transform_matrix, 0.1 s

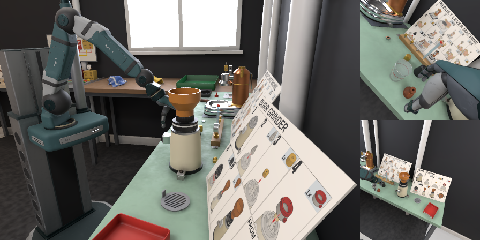R 474 293 858, 0 0 -100, 83 55 0, 73, tips 15 0 125, 21 88 126, 4 87 125. Base. Camera 1123 -459 1225, -60 73 -33, 78 63 -2
matrix: -0.553 0.833 -0.001 0.474 0.833 0.553 0.000 0.293 0.001 -0.001 -1.000 0.858; gripper: 0.073; thumb: 0.015 0.000 0.125; index: 0.021 0.088 0.126; middle: 0.004 0.087 0.125
base: 0.000 0.000 0.000

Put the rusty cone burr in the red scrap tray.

matrix: -0.550 0.835 0.001 0.474 0.835 0.550 -0.004 0.294 -0.004 -0.002 -1.000 0.835; gripper: 0.054; thumb: 0.015 0.010 0.125; index: 0.021 0.077 0.126; middle: 0.004 0.075 0.125
